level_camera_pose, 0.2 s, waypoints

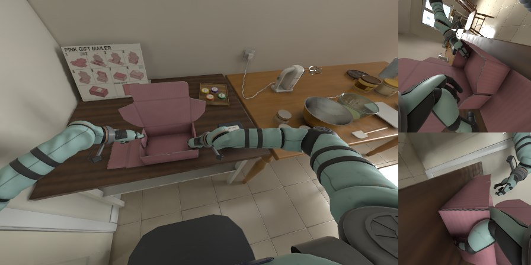R -7 559 360, -4 85 53, -100 1 -8, 9, tips 13 26 103, 18 47 103, 4 47 104. L -269 494 334, -7 91 41, -94 7 -32, 29, tips 12 -10 91, 13 -68 91, 5 -36 62. Base. Head -11 43. Camera 580, 2 79 61, 100 -3 0
R498640340496585553400501492009t500500500i500500500m500500500 L433623333493591541406507468029t500500500i500500500m500500500 B500500500 E500500

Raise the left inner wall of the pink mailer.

R499643341496584554400501491000t501505499 L424625332500595530406510467029 E501500
